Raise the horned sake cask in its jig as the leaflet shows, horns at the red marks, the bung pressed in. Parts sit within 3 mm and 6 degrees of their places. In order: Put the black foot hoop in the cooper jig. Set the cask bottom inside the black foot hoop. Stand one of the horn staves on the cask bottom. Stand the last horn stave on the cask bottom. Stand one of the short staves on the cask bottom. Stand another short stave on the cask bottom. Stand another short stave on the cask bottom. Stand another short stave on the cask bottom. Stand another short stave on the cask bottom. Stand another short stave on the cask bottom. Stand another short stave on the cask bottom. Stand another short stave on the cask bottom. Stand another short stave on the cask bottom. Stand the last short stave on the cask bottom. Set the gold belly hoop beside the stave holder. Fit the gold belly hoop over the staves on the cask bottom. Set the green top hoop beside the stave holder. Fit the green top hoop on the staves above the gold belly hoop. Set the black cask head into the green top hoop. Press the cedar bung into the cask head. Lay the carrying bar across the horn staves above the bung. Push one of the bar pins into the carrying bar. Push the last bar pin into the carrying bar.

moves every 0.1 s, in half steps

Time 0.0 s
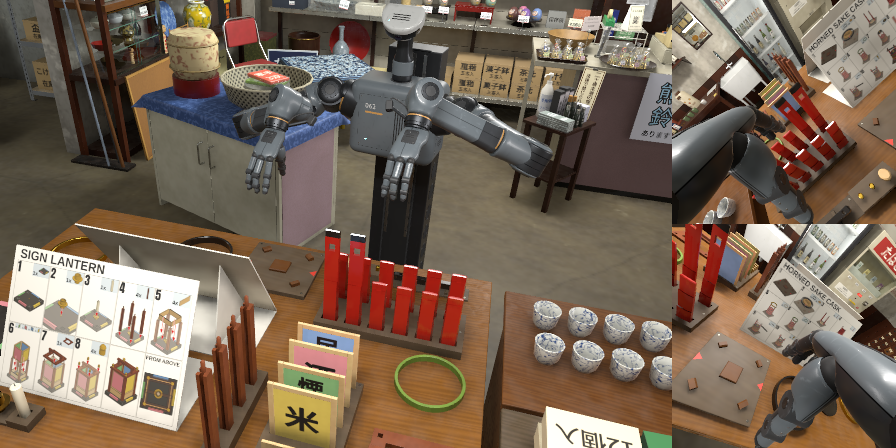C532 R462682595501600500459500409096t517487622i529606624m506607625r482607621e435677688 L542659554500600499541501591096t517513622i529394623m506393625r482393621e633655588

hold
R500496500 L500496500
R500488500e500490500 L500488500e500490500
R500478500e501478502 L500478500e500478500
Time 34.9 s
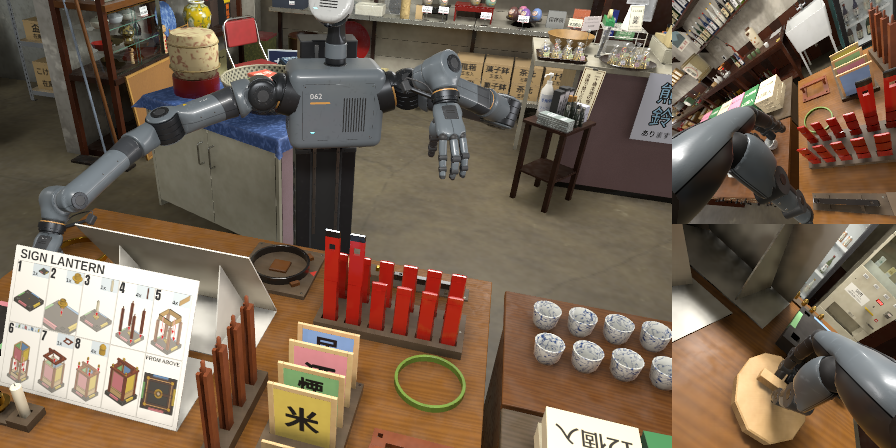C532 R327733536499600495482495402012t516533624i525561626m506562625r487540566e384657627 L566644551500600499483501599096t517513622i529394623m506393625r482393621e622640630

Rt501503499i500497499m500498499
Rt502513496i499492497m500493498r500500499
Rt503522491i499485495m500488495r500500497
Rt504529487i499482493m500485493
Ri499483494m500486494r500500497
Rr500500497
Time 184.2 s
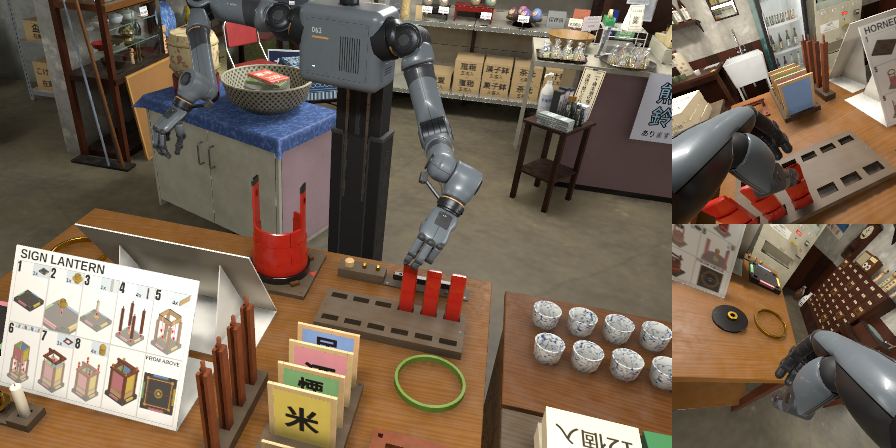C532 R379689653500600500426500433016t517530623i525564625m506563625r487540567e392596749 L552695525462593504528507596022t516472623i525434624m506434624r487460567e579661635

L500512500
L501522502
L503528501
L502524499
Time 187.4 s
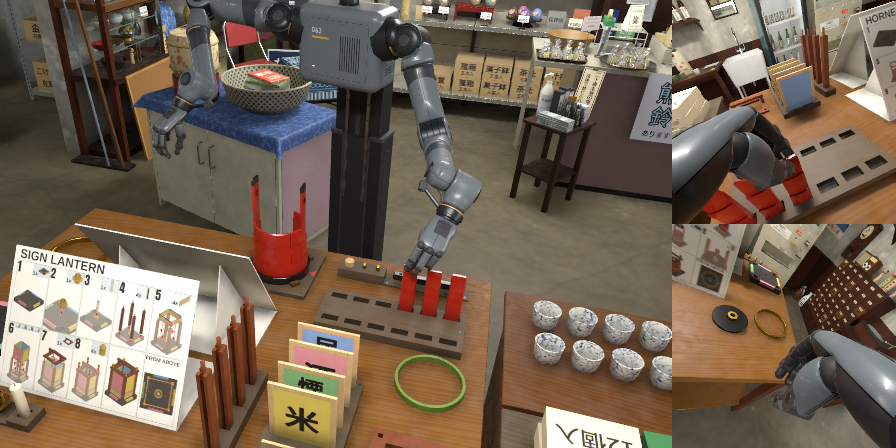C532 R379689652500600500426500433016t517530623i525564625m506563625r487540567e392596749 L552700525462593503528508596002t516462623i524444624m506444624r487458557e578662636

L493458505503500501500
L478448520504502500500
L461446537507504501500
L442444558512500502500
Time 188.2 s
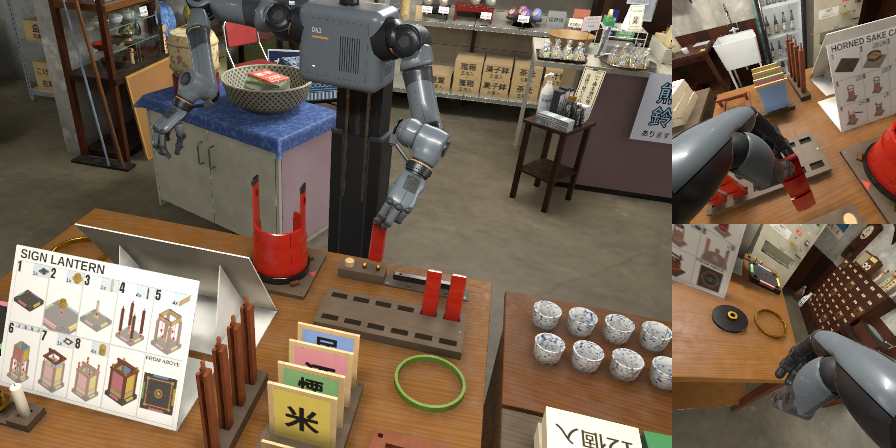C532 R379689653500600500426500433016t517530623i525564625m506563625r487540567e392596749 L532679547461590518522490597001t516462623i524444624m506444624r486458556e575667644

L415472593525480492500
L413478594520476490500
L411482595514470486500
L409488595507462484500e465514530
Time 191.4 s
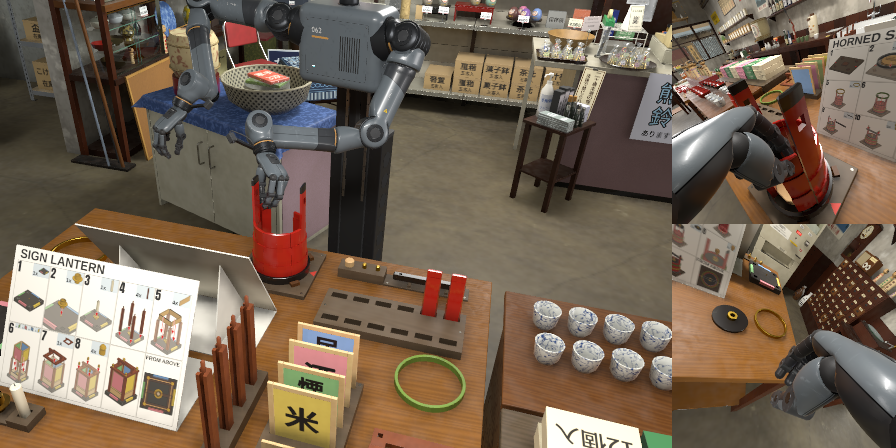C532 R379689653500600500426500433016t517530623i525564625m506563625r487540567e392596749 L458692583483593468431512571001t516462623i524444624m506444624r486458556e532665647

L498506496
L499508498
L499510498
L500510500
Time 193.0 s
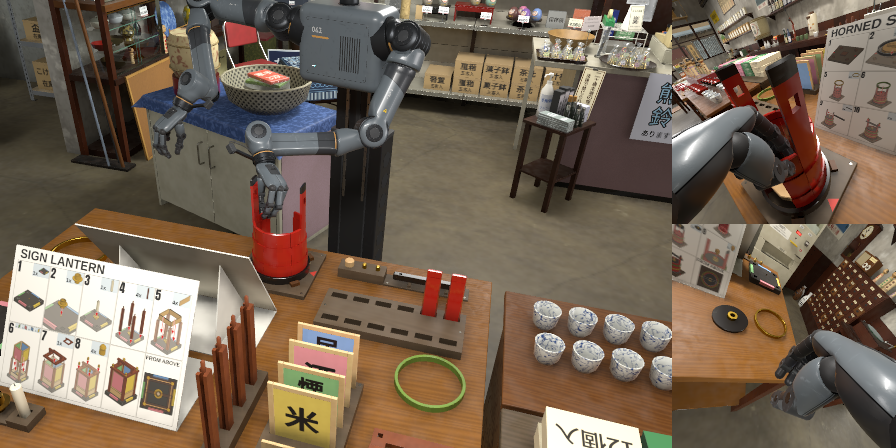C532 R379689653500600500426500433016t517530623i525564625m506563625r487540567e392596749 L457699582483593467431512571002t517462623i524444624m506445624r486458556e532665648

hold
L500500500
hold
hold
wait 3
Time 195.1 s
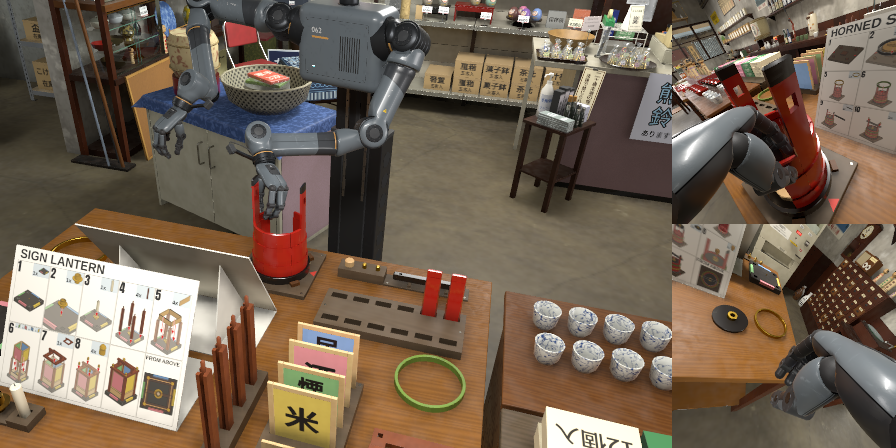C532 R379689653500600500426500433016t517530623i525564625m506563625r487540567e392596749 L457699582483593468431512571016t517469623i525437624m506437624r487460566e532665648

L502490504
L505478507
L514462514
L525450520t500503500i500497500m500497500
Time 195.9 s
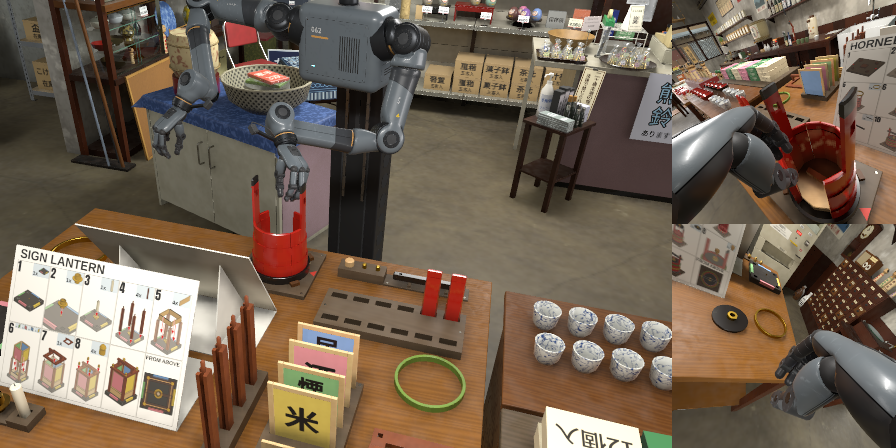C532 R378689653500600500426500433016t517530623i525564625m506563625r487540567e392596749 L475687587482593468433512573022t517472623i525434624m506434624r487460567e548671650

L627486472500514500500e620510509
L621488459502514499500e616498509
L618488445500514500500e606488506
L612490437500512500500e597482506
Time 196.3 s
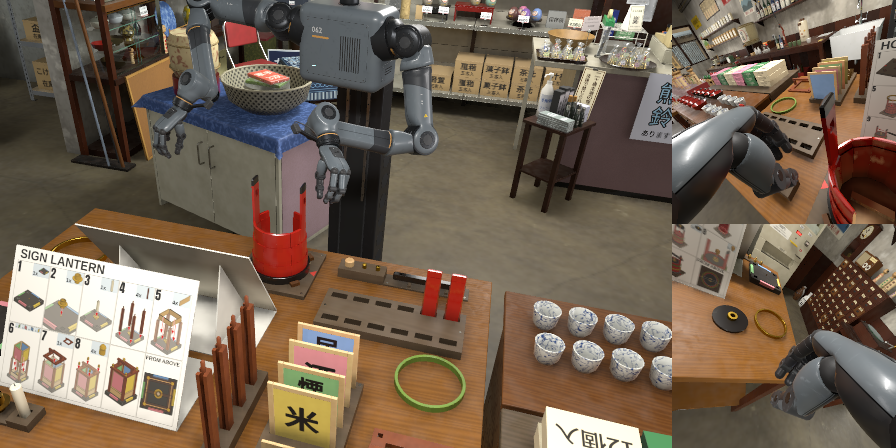C532 R379689653500600500426500432016t517530623i525564625m506563625r487540567e392596749 L501684578478593471441512580022t517472623i525434624m506434625r487460567e573671652

L608492430500508500500e583478503
L605492423500508500500e571474499
L602496417503518497500e571466493
L598498412504530494500e572456486
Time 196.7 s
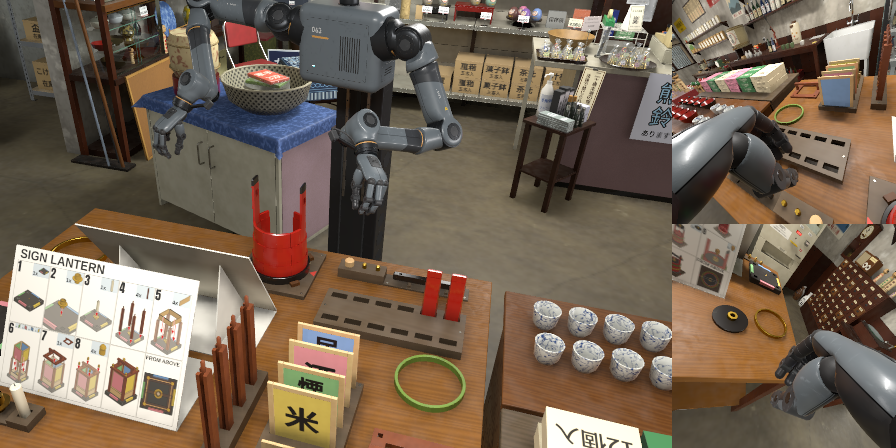C532 R379689653500600500426500432016t517530623i525564625m506563625r487540567e392596749 L524682562476594474450511586022t517472623i525434624m506434625r487460567e590666652

L595500409504538490500e571448478
L594504408507544486500e563440470
L591506406507550486500e553434461
L591510405507554484500e544428454
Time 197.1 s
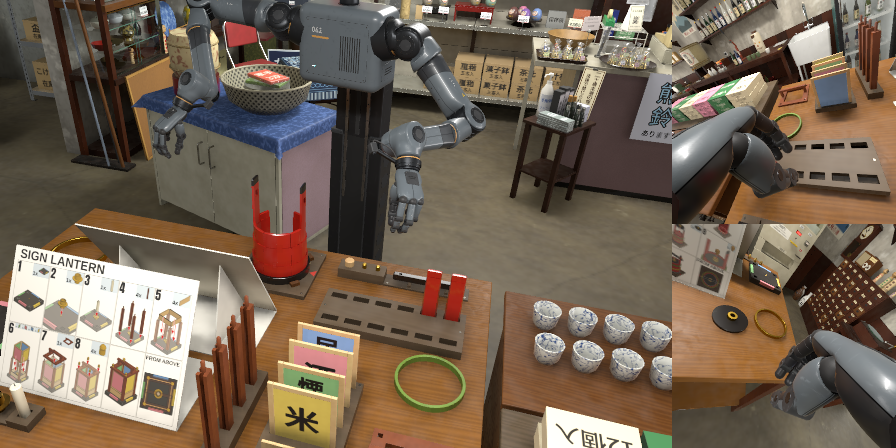C532 R379689653500600500426500433016t517530623i525564625m506563625r487540567e392596749 L544683542479597487481509598022t517472623i525434624m506434625r487460567e604653645

L589518405503556481500e530428447
L585522411501554482500
L571532430499542487500
L553540450499530492500
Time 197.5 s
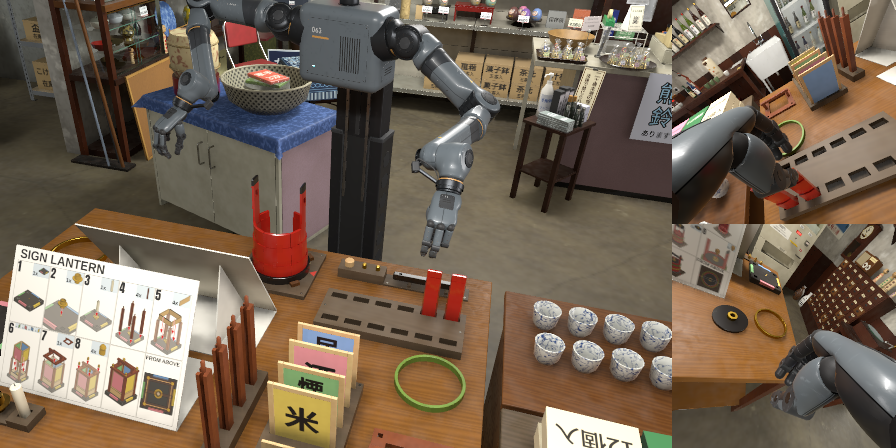C532 R379689652500600500426500433016t517530623i525564625m506563625r487540567e392596749 L562688524488599495520507598022t517472623i525434624m506434625r487460567e607640634

L529540475498516494500
L510528494499504498500
L501518502
hold
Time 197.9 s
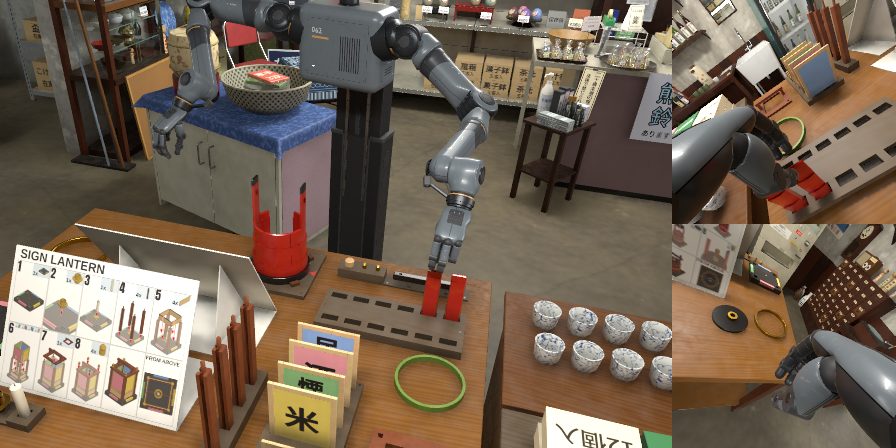C532 R379689653500600500426500433016t517530623i525564625m506563625r487540567e392596749 L566694521489599496527507596022t517472623i525434624m506434625r487460567e605640632

hold
hold
L499506503
L499512503
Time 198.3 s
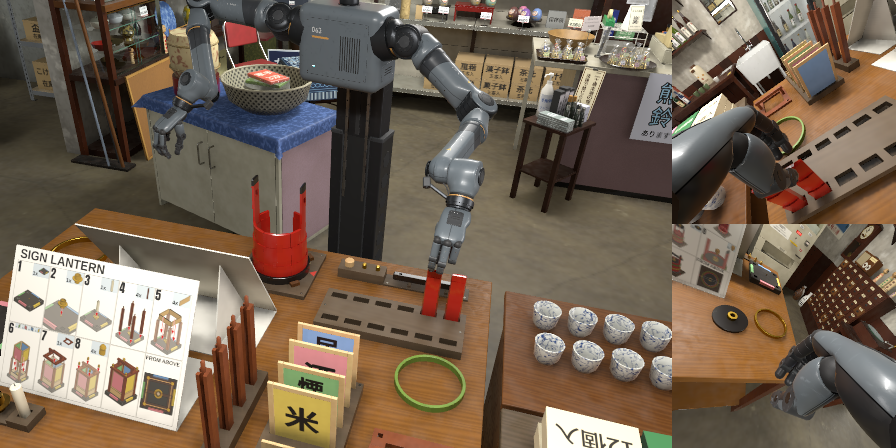C532 R379689653500600500426500433016t517530623i525564625m506563625r487540567e392596749 L566695521489599496527507596022t517472623i525434624m506434625r487460567e605640632

L501520502
L500526500500502500500
L500524500
L500516500
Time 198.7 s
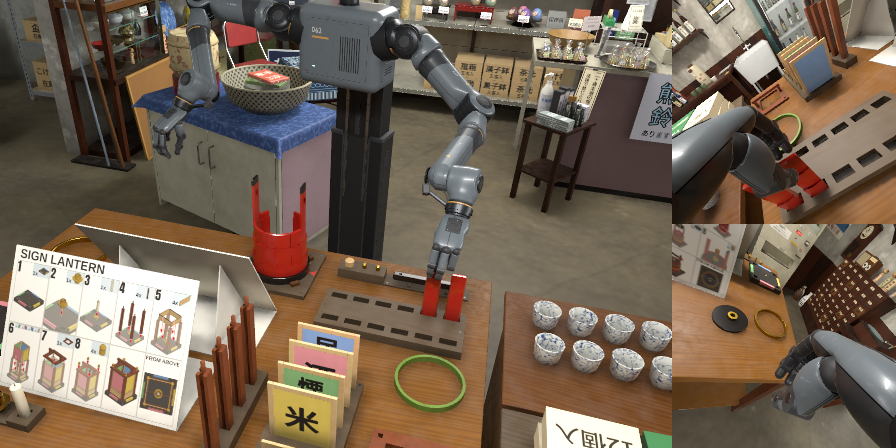C532 R379689653500600500426500433016t517530623i525564625m506563625r487540567e392596749 L566700521489599496528507596022t517472623i525434624m506434625r487460567e603642632

hold
L501502502
Lt500497500i500502500m500503500
L500500500t500495500i500504500m500505500
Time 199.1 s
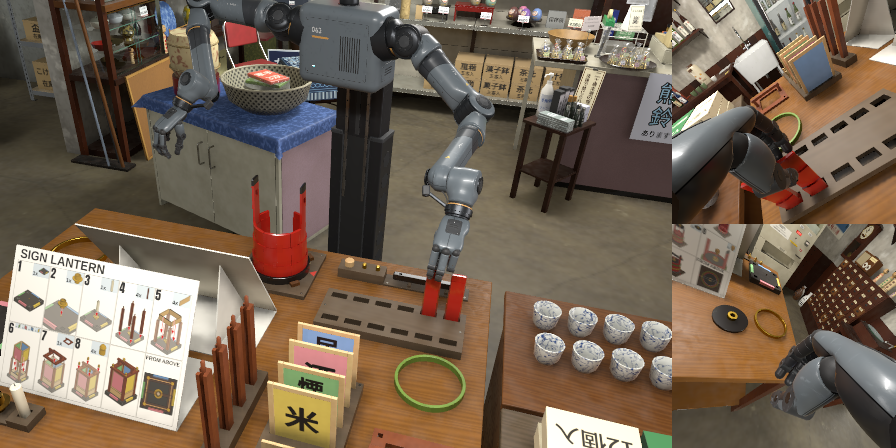C532 R379689653500600500426500433016t517530623i525564625m506563625r487540567e392596749 L566701522489599496528507596020t517471623i525435624m506435625r487460567e603642632

Lm500505500
Lt500496500i500504500m500505500
Lt500496500i500504500m500505500
Li500504500m500505500
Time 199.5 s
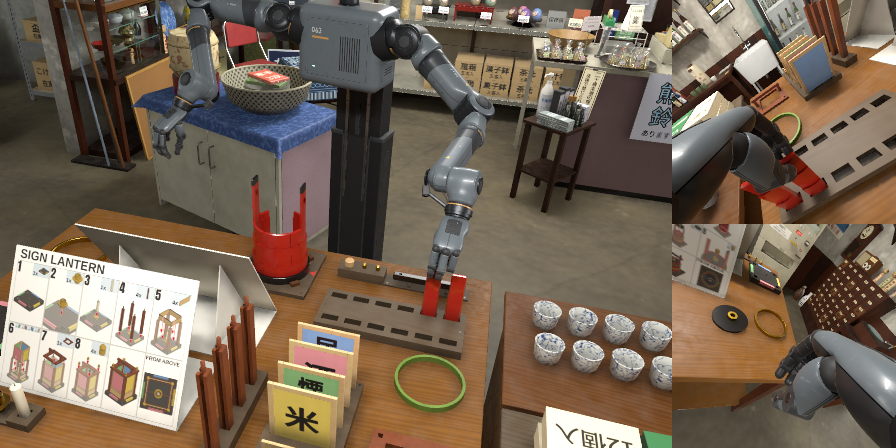C532 R379689653500600500426500433016t517530623i525564625m506563625r487540567e392596749 L566701521489599496528507596009t517466623i525440624m506442625r487460567e603642632

Lt500496500i500504500m500505500
Lt500496500i500504500m500505500
Lt500501500i500505500m500501500
Lt501495498i500502499m500503498
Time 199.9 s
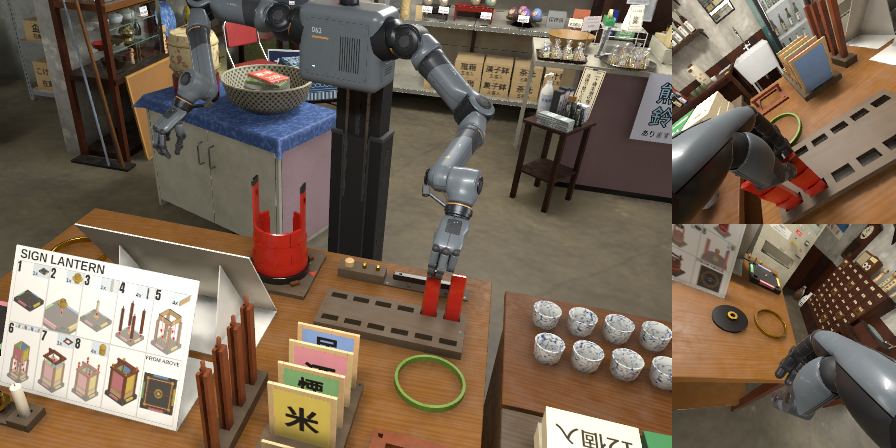C532 R379689653500600500426500433016t517530623i525564625m506563625r487540567e392596749 L566701521489599496528507596005t517466624i524444625m506444625r487460567e603642632

Lt502483494i499507497m500508496r500500498
Lt504471488i499511495m500513493r500500497
Lt504470486i499514494m500514492
Lm500515492r500500497
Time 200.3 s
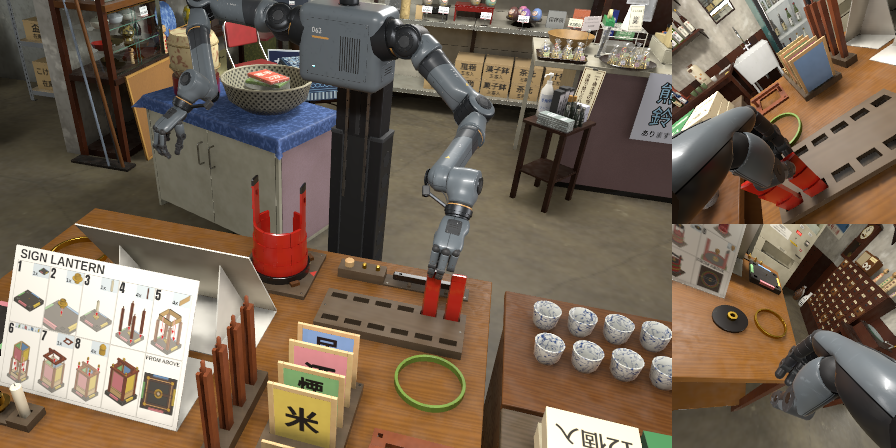C532 R379689653500600500426500433016t517530623i525564625m506563625r487540567e392596749 L566701521489599496528507596002t517463623i524444624m506445625r487460564e603642632

Lr500500497
Lt504472487
Lr500500497
hold
hold
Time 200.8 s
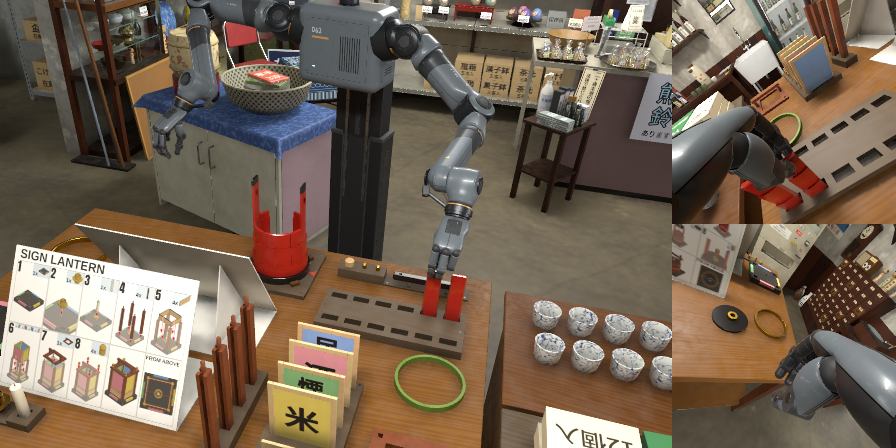C532 R379689653500600500426500433016t517530623i525564625m506563625r487540567e392596749 L566701521489599496528507596002t517462623i524444624m506445625r487460560e603642632

L498492501r500499498
L499484503
L499470503
L495458509500500500500m500516491r500499498
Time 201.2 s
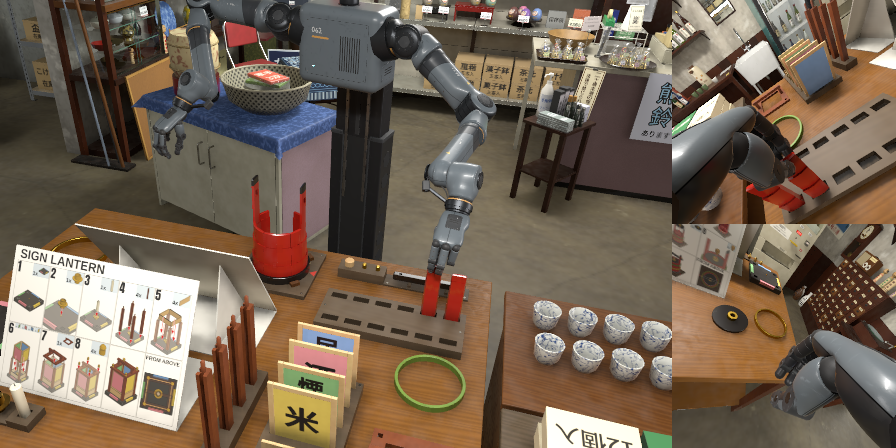C532 R379689652500600500426500433016t517530623i525564625m506563625r487540567e392596749 L565696522489599496528507596002t517462623i524444624m506445625r487459558e604641632

L482452531496498502500
L465456557493494505500
L448466584489488509500
L434472603486484512500
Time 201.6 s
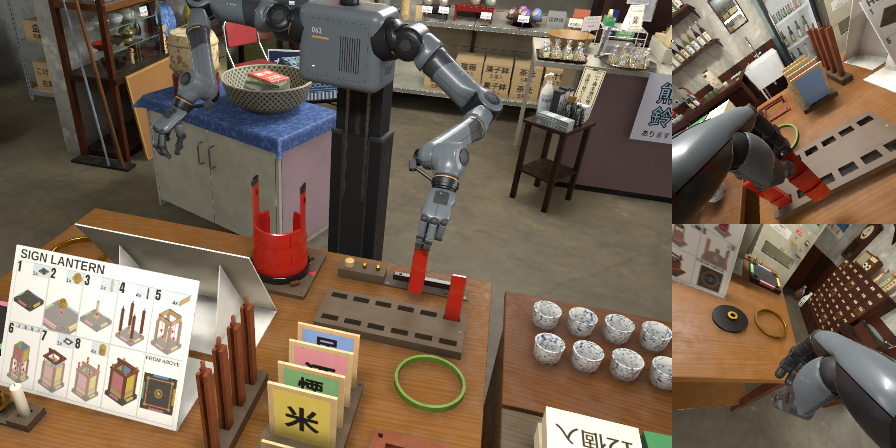C532 R379689652500600500426500433016t517530623i525564625m506563625r487540567e392596749 L557688535486598488521515597002t517462623i524444624m506445625r487458557e611642642

L426478610486480514500
L422484610487480516500
L418490607491480515500
L415492604496478510500
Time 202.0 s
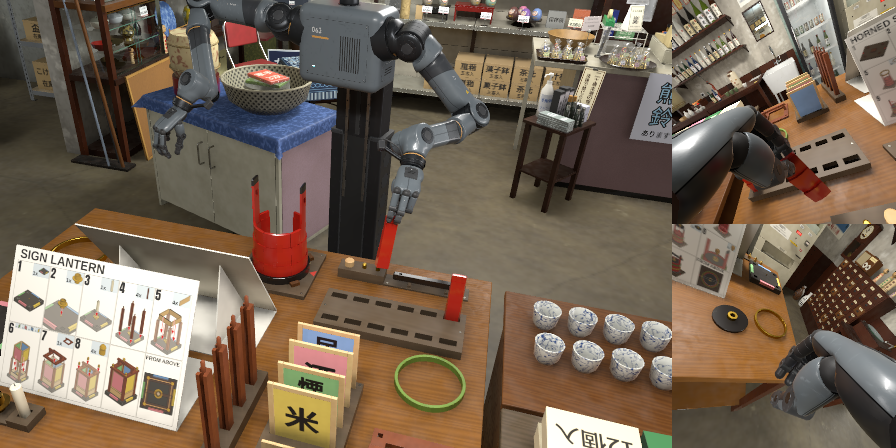C532 R379689653500600500426500433016t517530623i525564625m506563625r487540567e392596749 L540684559478595477504524597002t517462623i524444624m506445625r487458557e609656662

L410494602499480507500
L406496597502482504500
L402498592504486500500e437542521
L396498588508488499500e434538501
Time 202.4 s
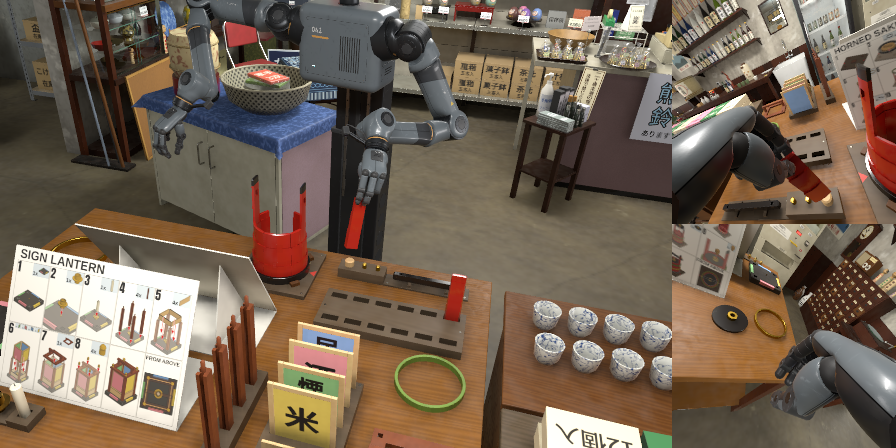C532 R379689653500600500426500433016t517530623i525564625m506563625r487540567e391596749 L520683579479595475491523597001t517462623i524444624m506445625r487458557e597667671

L390500580511490495500
L384504571514490492500
L376506557517488489500
L370506542517486489500e363518450
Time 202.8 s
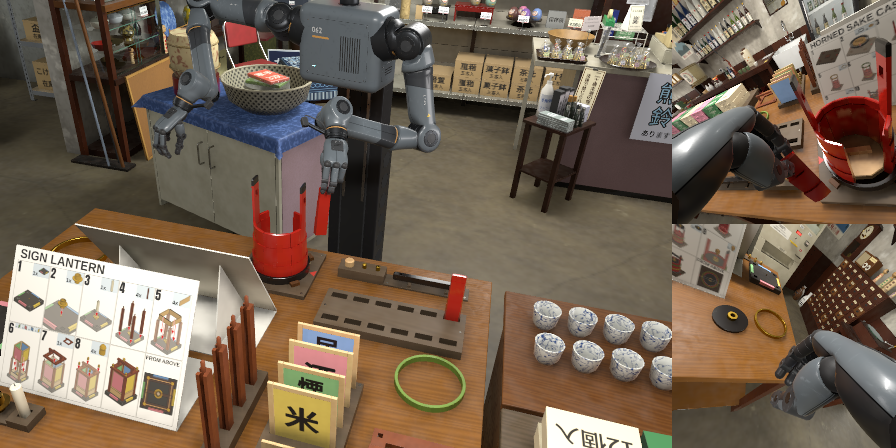C532 R379689653500600500426500433016t517530623i525564625m506563625r487540567e392596749 L495684594487598483482514597001t517462623i524444624m506445625r487458557e575675667

L366506520516488491500e371498427
L372508498514490492500e376484430
L393512481510492494500
L418516475
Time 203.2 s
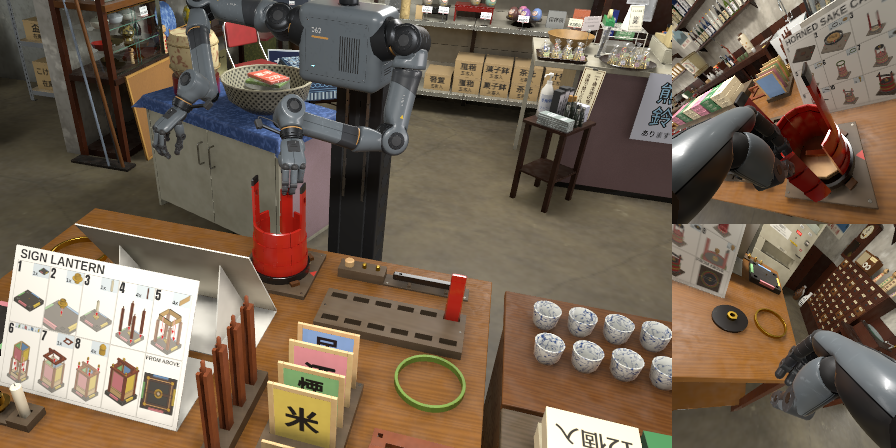C532 R378689652500600500426500433016t517530623i525564625m506563625r487540567e392596749 L470687593494599491476507597001t517462623i524443624m506445625r487458557e548672654

L456518483
L486518493
hold
hold
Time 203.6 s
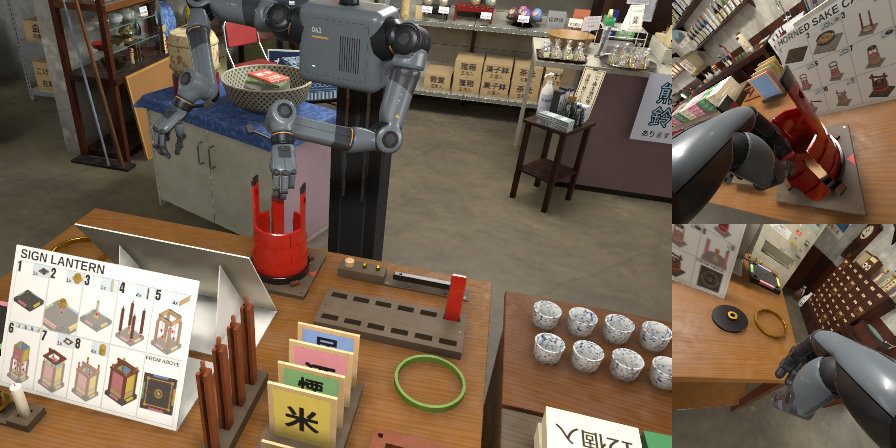C532 R379689653500600500426500433016t517530623i525564625m506563625r487540567e392596749 L466690591493599491476507597001t517462623i524443624m506445625r487458557e543671652

L502502499
hold
L500500500
hold
hold
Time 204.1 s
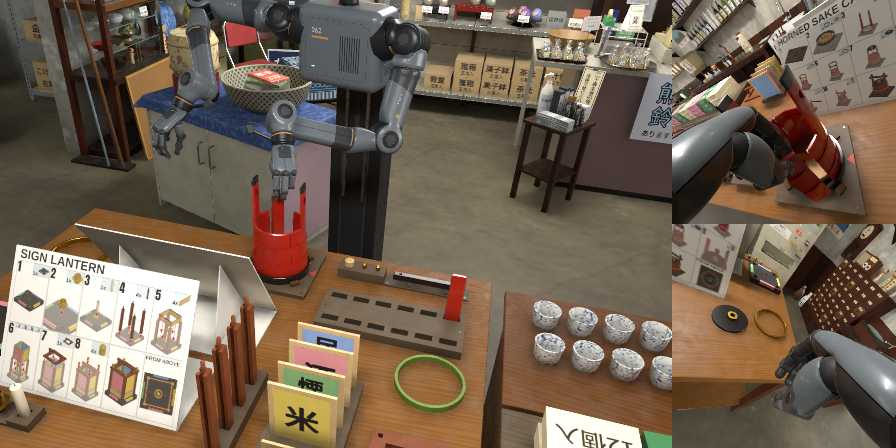C532 R379689653500600500426500433016t517530623i525564625m506563625r487540567e392596749 L466690591493599491476507597001t517462623i524443624m506445625r487458557e544671652

L502498499
hold
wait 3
L500500500
L499502498498502501500
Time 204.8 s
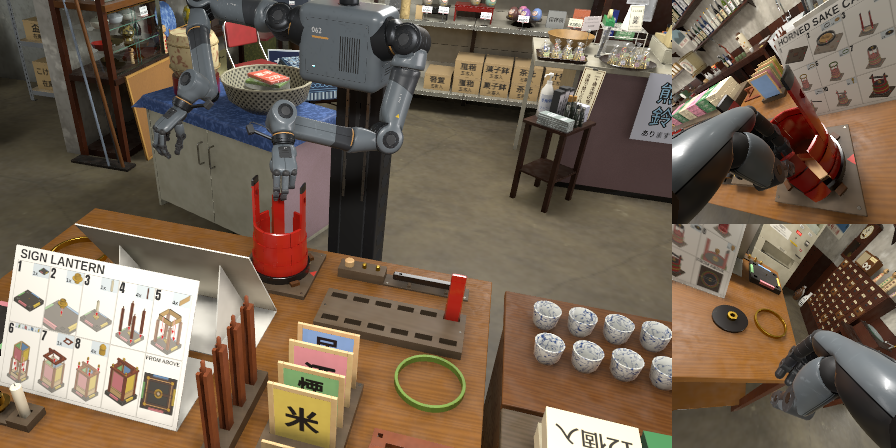C532 R379689653500600500426500433016t517530623i525564625m506563625r487540567e392596749 L466690591493599491476507597001t517462623i524443624m506445625r487458557e544671652

L498504494497504499500
L499504492497506499500
L499504492498506501500e513496484
L499506492498504501500e517494478
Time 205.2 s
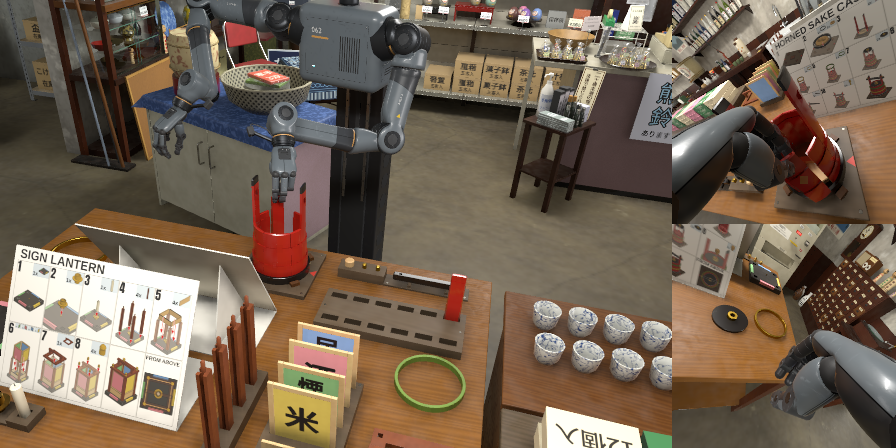C532 R379689653500600500426500433016t517530623i525564625m506563625r487540567e392596749 L466691590493599490480509598001t517462623i524443624m506445625r487458557e545671650

L498506490496504500500e514494477
L499506492497504499500e511494480
L499504492498504501500e510494481
L497504493e508494482
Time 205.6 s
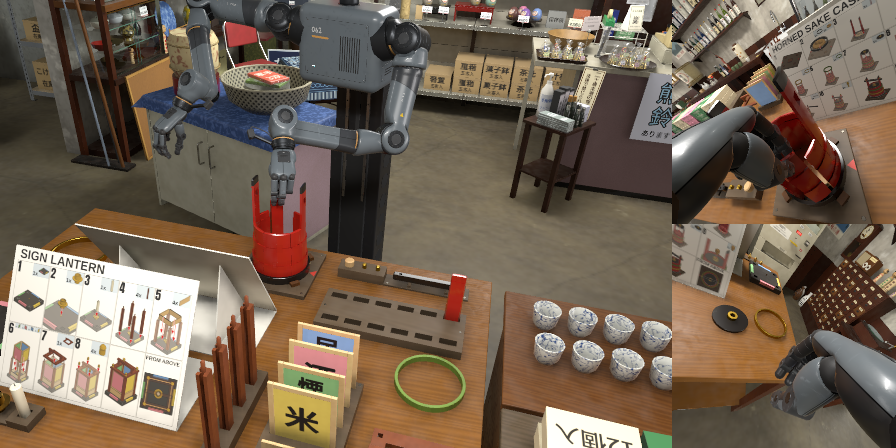C532 R379689653500600500426500433016t517530623i525564625m506563625r487540567e392596749 L465692588493599488483511598001t517462623i524443624m506445625r487458557e548669646

L497506493e506492482
L500506494e504492483
L498508496e507494484
L500510500e504496490
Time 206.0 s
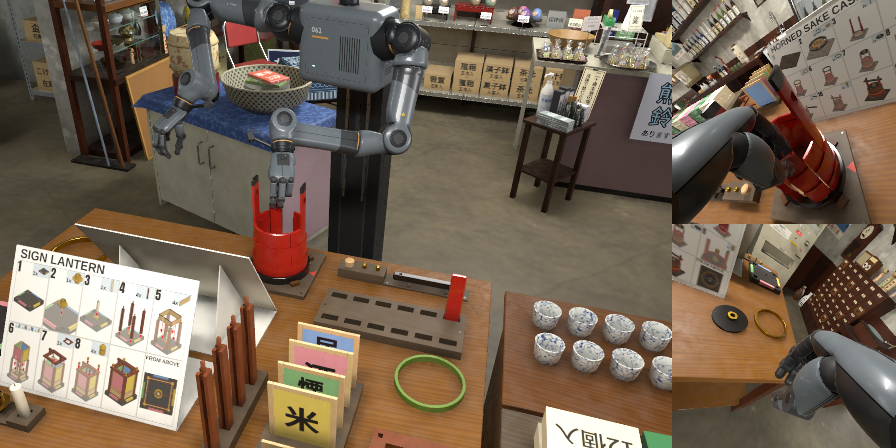C532 R379689653500600500426500433016t517530623i525564625m506563625r487540567e392596749 L464694586492599488483511598001t517462623i524443624m506445625r487458557e549668642

L500510500
L500510500
L500510500
L500510500
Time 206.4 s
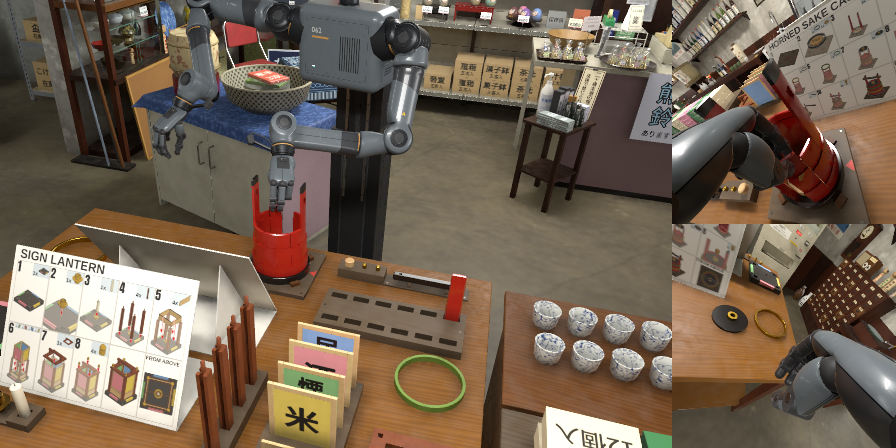C532 R379689653500600500426500433016t517530623i525564625m506563625r487540567e392596749 L464696586492599488483511598001t517462623i524443624m506445625r487458557e550668642

L501510502
L501510502
L502510499
L500510500
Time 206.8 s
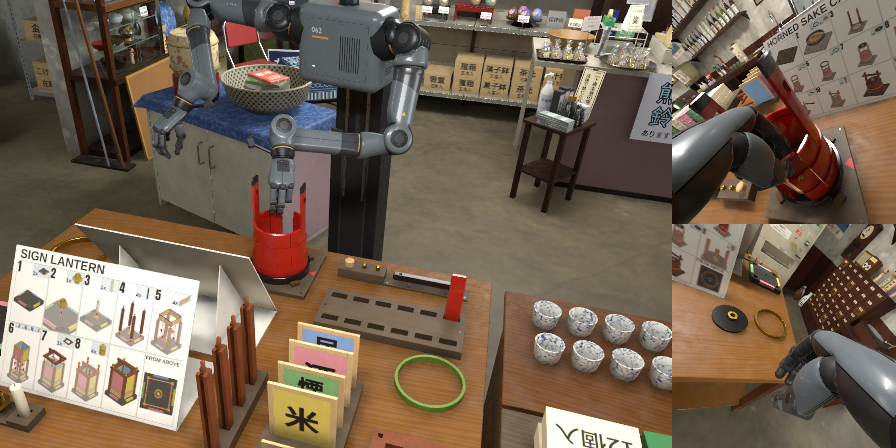C532 R379689653500600500426500433016t517530623i525564625m506563625r487540567e392596749 L464698586492599488483511598001t517462623i524444624m506445625r487458557e550668643

L500510500
L500508500
L502506499
hold
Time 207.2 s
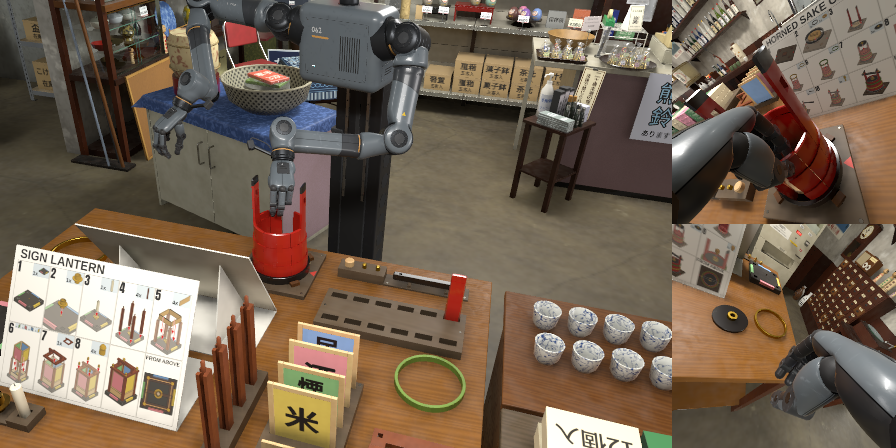C532 R379689653500600500426500433016t517530623i525564625m506563625r487540567e392596749 L464699586492599487483511598001t517462623i524444624m506445625r487458557e550668643

L500500500
L500500500
hold
Lt504473488i499515493r500499500
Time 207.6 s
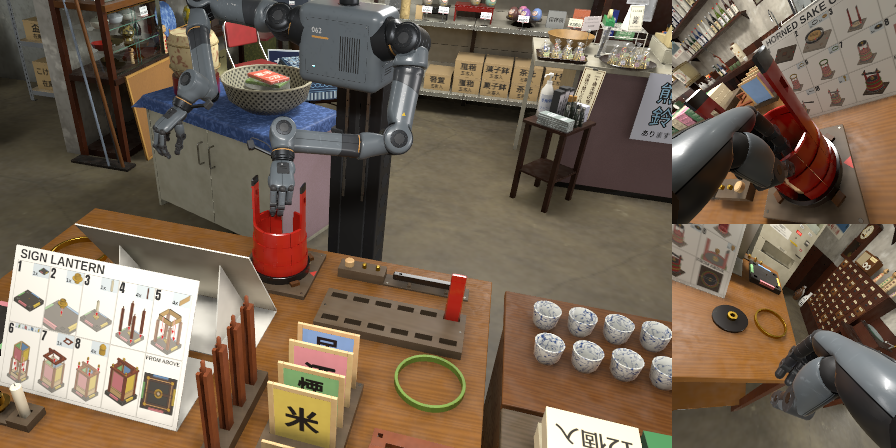C532 R379689653500600500426500433016t517530623i525564625m506563625r487540567e392596749 L464699586492599488483511598001t517462623i524444624m506445625r486458556e550668643

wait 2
Lt503477491i499513495m500514493
Lt501490497i500505498m500506497
Lt500501500i500499500m500499500
Li500499500
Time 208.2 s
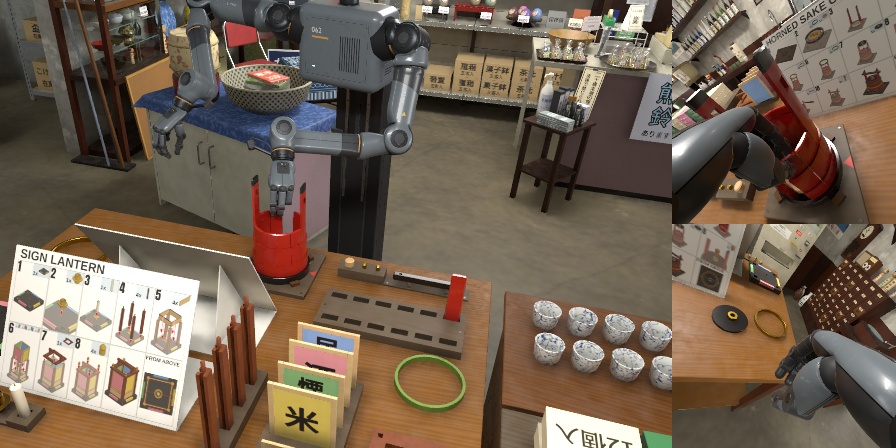C532 R379689653500600500426500433016t517530623i525564625m506563625r487540567e392596749 L464699586492599488483511598004t517464623i524442624m506444625r486457557e550668643

Lt500502500i500499500m500498500
Lt500502500i500498500m500498500
Lt500504500i500496500m500495500
Lt500505500i500495500m500494500r500502504
Lt500503500i500497500r500503506
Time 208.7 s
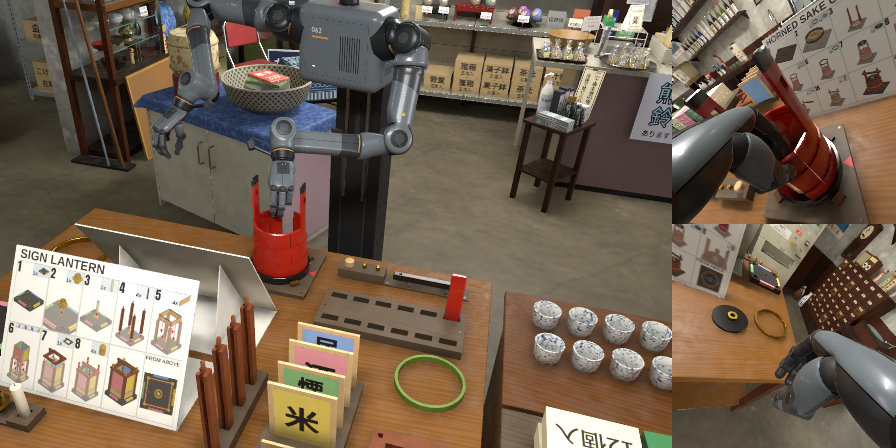C532 R379689653500600500426500433016t517530623i525564625m506563625r487540567e392596749 L464699586492599488483511598013t517468623i525438624m506439625r487458557e550668643

Lr500502508
hold
Lr500500504
hold
